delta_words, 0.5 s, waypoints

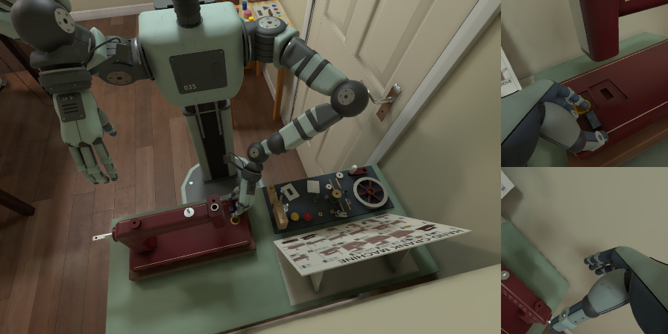R -247 370 262, 0 100 0, 24 0 -97, 81, tips 13 -10 103, 18 89 104, 3 90 105, -11 90 102. L -61 779 334, -56 82 -14, -24 0 97, 26, tips 13 -13 104, 13 -66 105, 5 -37 62, -8 -33 56. Base. Camera 849, 0 85 53, 100 0 0

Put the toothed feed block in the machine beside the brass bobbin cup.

R right 0 L right 1 down 2 near 1 open 1t499500500i500500500m500501500r500500499 B500500500
